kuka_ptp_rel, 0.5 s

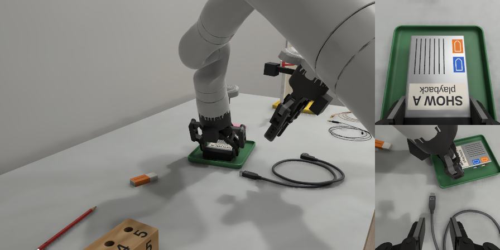R joints 65 17 26 122 29 23 -67, 449 -100 126, 48 -1 -88, -1 -100 0, 34. L joints 26 58 -15 64 -9 39 49, 619 -148 23, 12 -45 -88, -97 -25 -1, 74. Camera 155 648 379, 55 -78 -30, -81 -58 0

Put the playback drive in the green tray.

L: PTP_REL {A1 -0.21, A2 0.30, A3 -0.24, A4 -0.44, A5 0.08, A6 0.47, A7 0.49}
L: GRIP(85.2)
